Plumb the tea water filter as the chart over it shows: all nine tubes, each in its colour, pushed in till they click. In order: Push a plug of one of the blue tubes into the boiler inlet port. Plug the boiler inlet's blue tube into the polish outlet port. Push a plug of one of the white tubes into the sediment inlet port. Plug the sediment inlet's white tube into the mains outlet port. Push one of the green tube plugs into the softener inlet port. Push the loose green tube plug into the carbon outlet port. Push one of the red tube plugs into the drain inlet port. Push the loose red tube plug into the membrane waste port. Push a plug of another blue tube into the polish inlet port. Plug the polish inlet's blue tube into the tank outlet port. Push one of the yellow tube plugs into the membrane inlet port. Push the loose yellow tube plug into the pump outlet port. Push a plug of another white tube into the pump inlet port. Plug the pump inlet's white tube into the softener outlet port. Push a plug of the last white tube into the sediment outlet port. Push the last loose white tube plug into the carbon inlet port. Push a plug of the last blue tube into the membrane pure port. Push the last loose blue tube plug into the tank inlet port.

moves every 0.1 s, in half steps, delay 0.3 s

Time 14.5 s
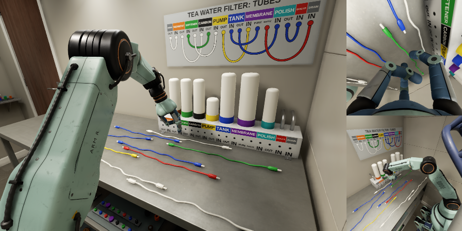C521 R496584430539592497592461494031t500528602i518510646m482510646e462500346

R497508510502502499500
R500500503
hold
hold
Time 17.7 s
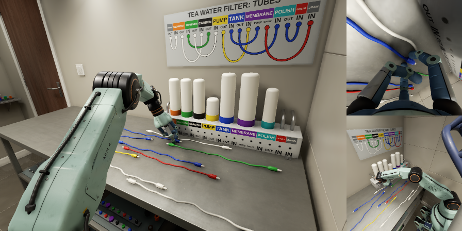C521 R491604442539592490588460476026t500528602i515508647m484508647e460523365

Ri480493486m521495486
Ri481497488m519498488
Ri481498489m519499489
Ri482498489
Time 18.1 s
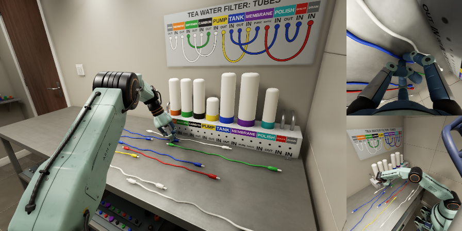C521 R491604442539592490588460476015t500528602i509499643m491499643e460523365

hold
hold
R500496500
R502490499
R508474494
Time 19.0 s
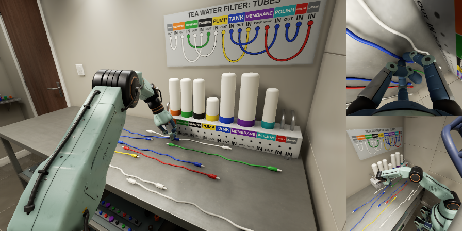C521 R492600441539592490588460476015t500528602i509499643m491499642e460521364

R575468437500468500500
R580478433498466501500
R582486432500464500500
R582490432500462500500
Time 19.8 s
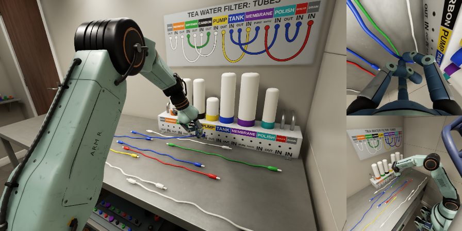C521 R522587417540591507590459515015t500528602i509499643m491499642e470497339

R583490431499462498500
R585490433499462498500
R585490433499462498500
R585490433499462498500
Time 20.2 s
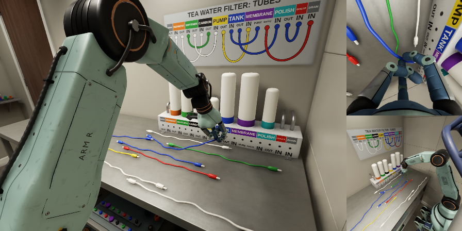C521 R540585403537591519582459540015t500528602i509499643m491499642e473490327

R585490433499462498500
R585490433500462500500
R587490436500462500500
R592494450499462498500
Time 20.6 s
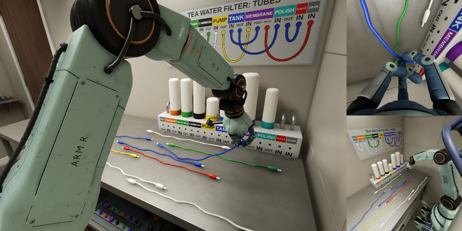C521 R559583388531591528568458561015t500528602i509499643m491499642e479489320

R596496472500464497500
R585502504502474499500
R568506532500484500500
R545506541499492498500
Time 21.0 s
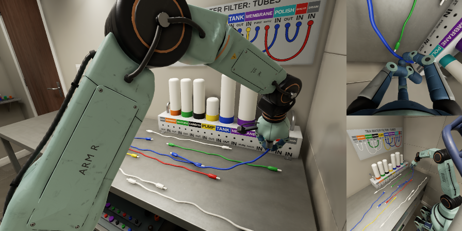C521 R578581377522591536548458577015t500528602i509499643m491498642e490493317

R526504535
R510502520
R503500508
hold
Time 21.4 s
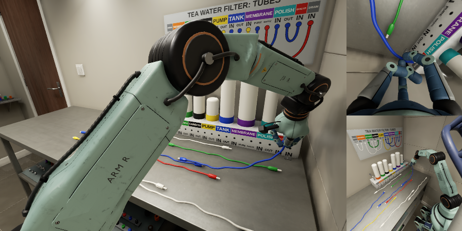C521 R591582383518591538539458582015t500528602i509499643m491498642e504504321

hold
hold
hold
R500516510
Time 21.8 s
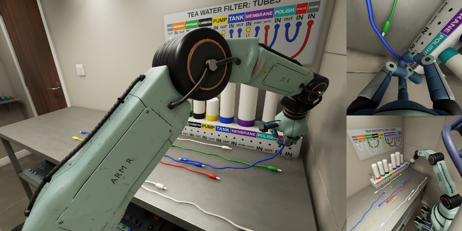C521 R592582384518591538539458582015t500528602i509499643m491498642e505506322

R503532520
R503542525498502501500
R502544523
R503536520498502501500
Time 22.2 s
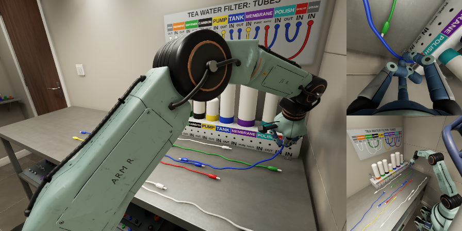C521 R592584386518591538539458582015t500528602i509499643m491498642e505507323

R500530517
R500516510
R500506503
hold
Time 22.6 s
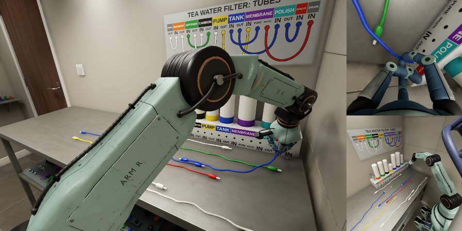C521 R593593391518591537541459582015t500528602i509499643m491498642e508512326

R500500500
hold
hold
R505502504500502500500
R509504506
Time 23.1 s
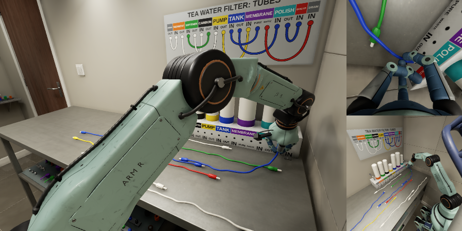C521 R593594392518591537541459582015t500528602i509499643m491498642e509513327

R509506506
R506504505
R505504504
R507504502
hold
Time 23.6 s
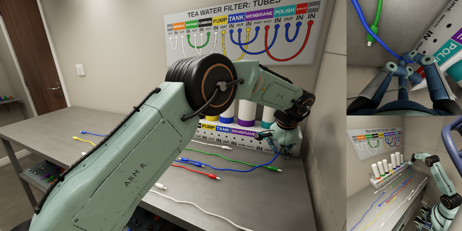C521 R594595393518591536542459581015t500528602i509499643m491498642e510515328

R504502502
R502500506
R502498509
R506498511
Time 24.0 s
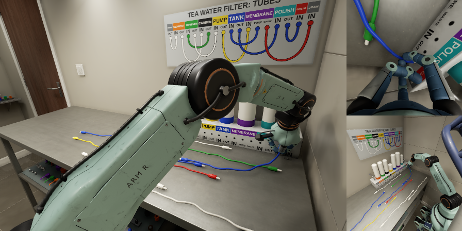C521 R596596393518591536542459581015t500528602i509499643m491498642e511517328

R507500512
R508500514
R509500516
R508500514
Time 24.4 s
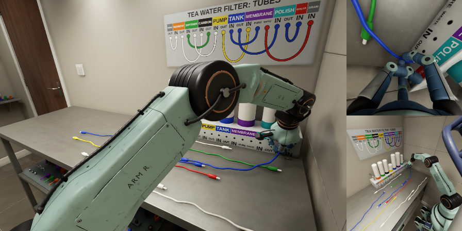C521 R596596394518591536542459581016t500528602i509497642m491497642e512518329

R504500509
hold
hold
Rt500500499
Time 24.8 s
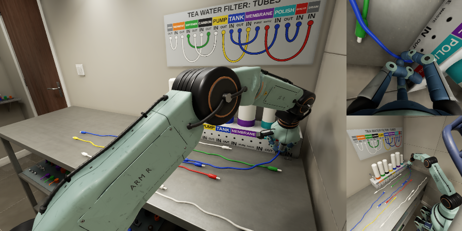C521 R597595396518592536542460582018t500528602i510494641m492494640e513520330

R503502508502500499500
R505502514508502494500
R509504518514502492500
R511502522516502491500
R512502523517502490500
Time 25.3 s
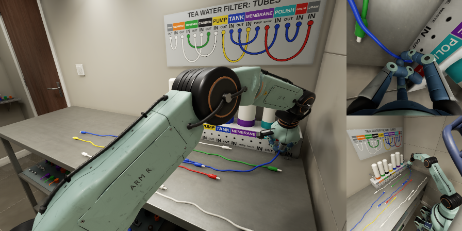C521 R597595396518591536542459581018t500528601i510494641m492493640e513520330

R513500525517502490500
R515500527516504491500
R515502527512502493500
R515502527511502494500t500500501
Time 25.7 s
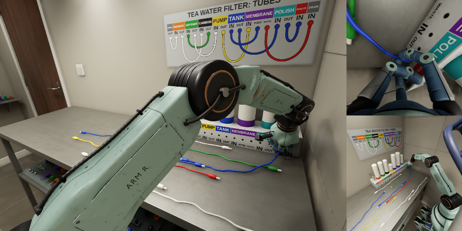C521 R598596398524586545540449576024t500528601i510488638m492487637e511517329

R515502527506502495500t500501500
R513502528
Rt500500499
hold
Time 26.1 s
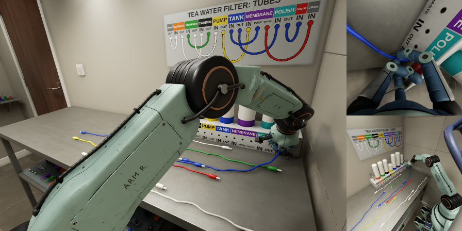C521 R599595400528581552539441571029t500528602i510483635m492483635e511516328

Rt500500501
hold
R512504523
R506504515
R501504504502500499500
R496504498
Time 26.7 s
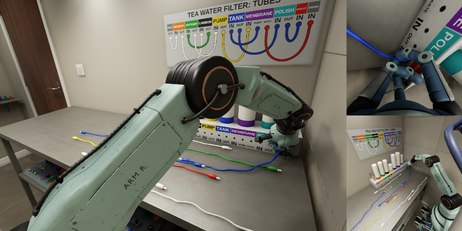C521 R600595400528581552539441571031t500529602i510482634m491482634e511516328

R493504490
R493502490500500500500
R494502492
R495500494i481503491m520504491
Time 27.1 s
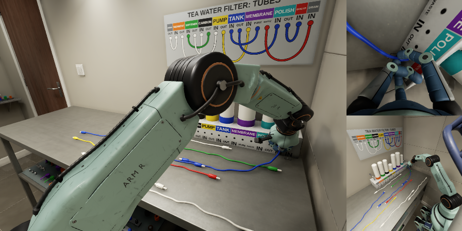C521 R599595399528581552539441571024t500529602i510487638m491487637e510514327

R496500495i480501489m520502489
Ri480499488m521500488
Rm521499487
Ri479497487m521498487
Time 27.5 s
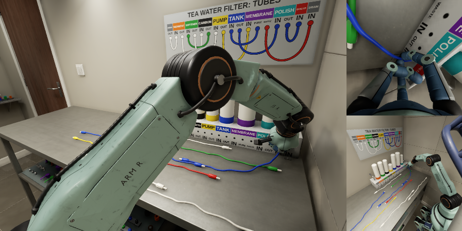C521 R597596396528581552539441571017t500529602i509496641m491496641e509512326

R499498498
Ri499502500m500502500
Ri510506499m490506499
Rt500500499
Ri510505498m490505498
Ri509508504m491508504
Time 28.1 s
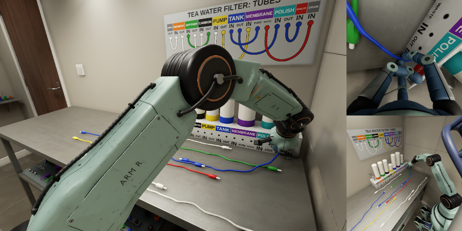C521 R597596396528581552539441571017t500529602i510497642m490497642e508512326

Rt500500501i503508506m497508506
Ri499506505m501506505
Ri497503503m503503503
Ri497501501m503501501
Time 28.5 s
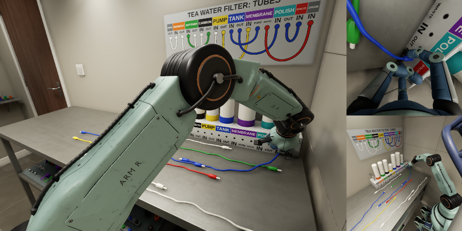C521 R597596396528581552539441571033t500529601i521505642m479505642e508512326

hold
hold
R476480501498494501500
R448462501498484501500
R421464501496464501500
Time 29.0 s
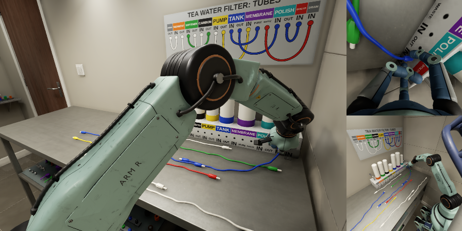C521 R597596396528581552539441571032t500529603i519510647m481510646e508512326

R401476501492444503500
R392488502491430504500
R391496503491426502500
R389498505490422500500
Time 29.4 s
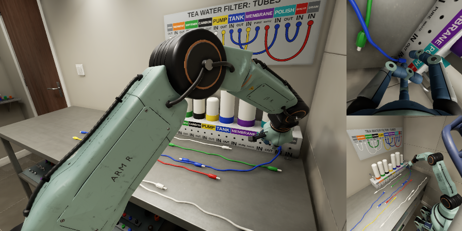C521 R587590396521582554528442576031t500529603i518510647m482510646e503505324

R385500505490420500500
R389500507490422500500
R386500510490422497500
R383500509491420494500
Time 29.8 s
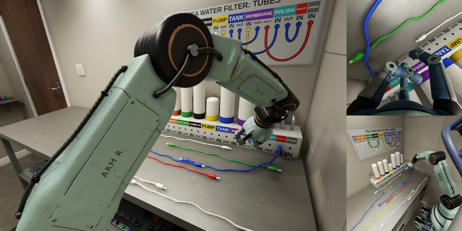C521 R562588396492585551484448584031t500529603i518510647m482510646e498501324

R381500511492422496500
R386504510492428496500
R394510508494438495500
R412518508498458497500
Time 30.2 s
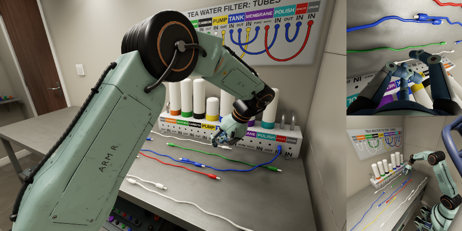C521 R537588397470589534438455564031t500529603i518510647m482510646e492499327

R436522505499480498500
R464516502500490500500
R488506501
hold
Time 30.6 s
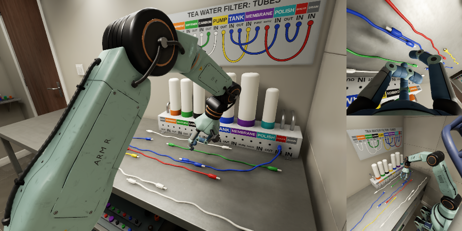C521 R514590399462591515415459533031t500529603i518510647m482510646e484497331

R500500500
hold
hold
hold
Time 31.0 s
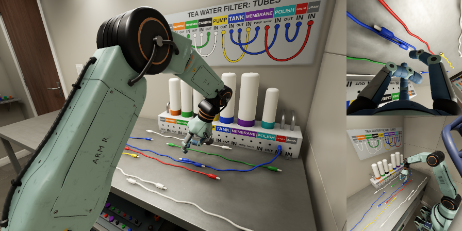C521 R509592399462591513413459529031t500529603i518510647m482510646e483496331

R502520493498494501500
R506538488498490501500
R507548490500490500500
R505544496
R509530513500498500500
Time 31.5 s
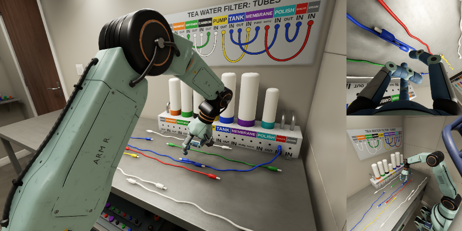C521 R509595398461591512413459526031t500529603i518510647m482510646e483497332

R515514527
R512512523
R505514514
R501512504i499500500
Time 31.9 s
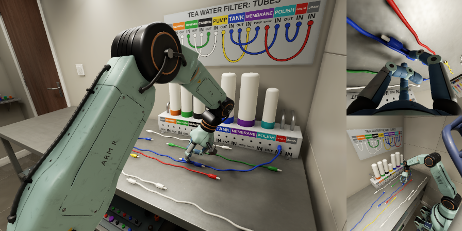C521 R511603399460591510412459523031t500529603i518510647m482510646e487501335

Ri497499500
Ri496498500
Ri496496501
R498510504i495495501
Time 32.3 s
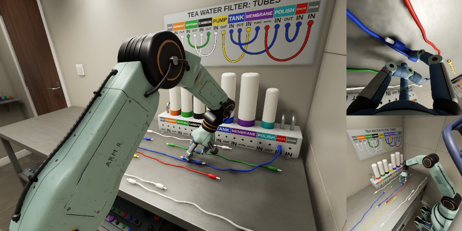C521 R512604401460591510412459523032t500529603i519512646m482510646e489504337

Ri494494500
Ri494493499
Ri494493498
R499510506i494492497
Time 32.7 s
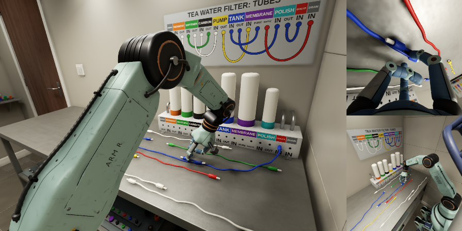C521 R512604401460591510412459523032t500529603i519511647m482510646e489504338

R499504506i494492496
R501498504
R502496506502504499500i497495496
R506498508502508499500i502502500
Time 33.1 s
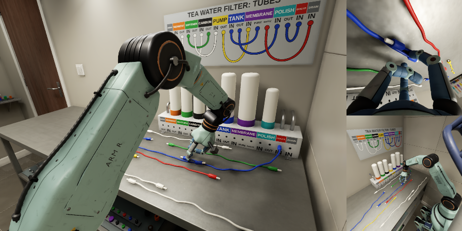C521 R512604401460591509412459523031t500529603i518510647m482510646e489504338

R507500510502508499500i504505502
R507500510500508500500i504505503
R505502506
R501504502
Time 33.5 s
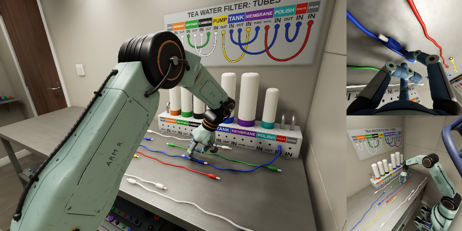C521 R513603403461591511413459526028t500529603i515506644m482510646e489504338

R500504500i501501501
R500504500i501502501
Ri501503501
Ri502503501
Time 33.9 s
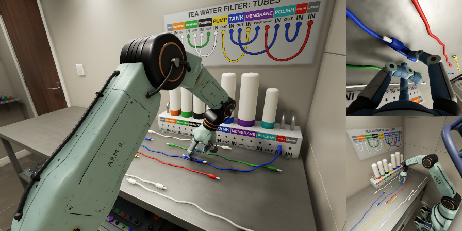C521 R514603404461591512414459529031t500529603i518510646m482510646e489505338

Ri503503502
hold
Ri501500501
Ri500499500
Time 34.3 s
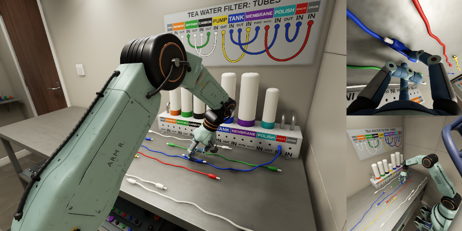C521 R514604404461591512414459529031t500529603i518511646m482510646e489505338

Ri500498500
hold
R496504495
R492504489
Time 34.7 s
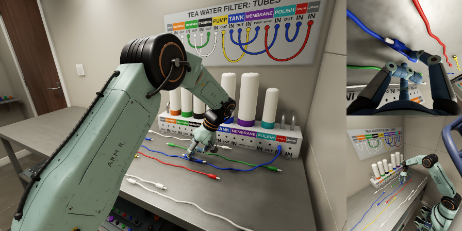C521 R514604404461591512414459529032t500529603i518512647m482510646e489505338

R491504484i501499500
R491502484
R494498489
R496492495
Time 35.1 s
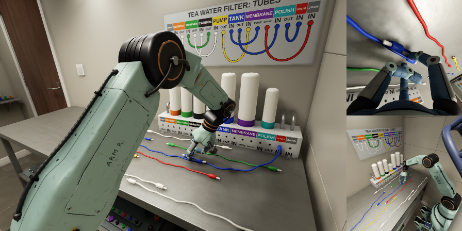C521 R513604403461591512414459529029t500529603i514511646m482510646e489504337

R500490500
R504490505500502500500
R507492510500506500500
R509498513500510500500
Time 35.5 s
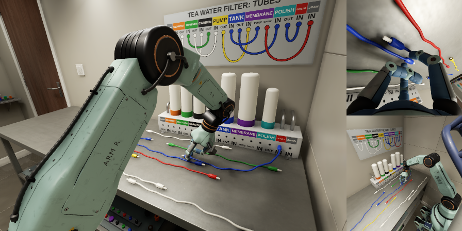C521 R512603401461591512414459529031t500529603i517511646m482510646e488502336

R507504510500508500500
R502508503
R500510500
R500510500
